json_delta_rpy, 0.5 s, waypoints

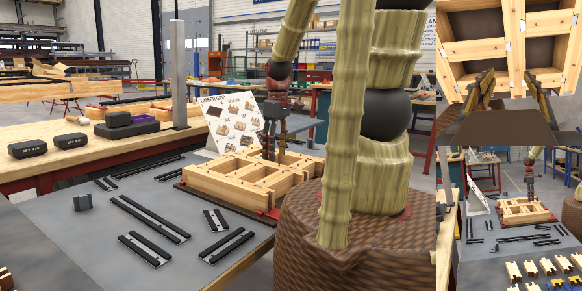R 424 -144 129, 0 -2 -100, 18 -98 2, 68. Base. Camera -278 592 436, 78 -56 -27, -58 -82 0

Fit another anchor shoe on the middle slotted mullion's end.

{"arm": {"position": {"x": 74.5, "y": 189.3, "z": -0.6}, "rotation": {"roll": 0.6, "pitch": -0.2, "yaw": -3.3}}, "base": {"forward": 0.1, "left": 0.1, "turn_left": 0.0}}
